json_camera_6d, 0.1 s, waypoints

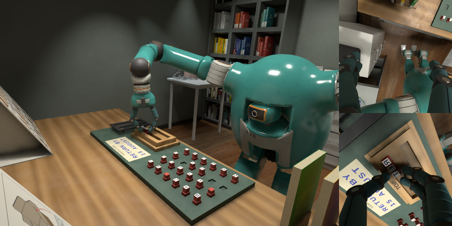R -93 59 873, 5 95 32, 99 -9 10, 19, tips 0 -19 145, 12 20 147, -12 16 146. L 469 -68 485, -5 95 29, -77 -22 60, 126, tips 0 75 145, 12 -74 147, -12 -74 147. Base. Camera 376, 4 -96 -29
{"right": {"position": [-0.093, 0.059, 0.873], "rotation": [-0.126, -0.313, 0.941, 0.991, -0.089, 0.103], "gripper": 0.019, "thumb": [0.000, -0.019, 0.145], "index": [0.012, 0.020, 0.147], "middle": [-0.012, 0.016, 0.146]}, "left": {"position": [0.469, -0.068, 0.485], "rotation": [-0.640, 0.194, -0.744, -0.767, -0.224, 0.601], "gripper": 0.126, "thumb": [0.000, 0.075, 0.145], "index": [0.012, -0.074, 0.147], "middle": [-0.012, -0.074, 0.147]}, "base": [0.000, 0.000, 0.000]}

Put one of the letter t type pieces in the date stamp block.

{"right": {"position": [-0.093, 0.060, 0.873], "rotation": [-0.130, -0.318, 0.939, 0.991, -0.081, 0.110], "gripper": 0.028, "thumb": [0.000, -0.026, 0.146], "index": [0.012, 0.022, 0.147], "middle": [-0.012, 0.019, 0.146]}, "left": {"position": [0.469, -0.068, 0.485], "rotation": [-0.633, 0.196, -0.749, -0.773, -0.214, 0.597], "gripper": 0.126, "thumb": [0.000, 0.075, 0.145], "index": [0.012, -0.074, 0.147], "middle": [-0.012, -0.074, 0.147]}, "base": [0.000, 0.000, 0.000]}
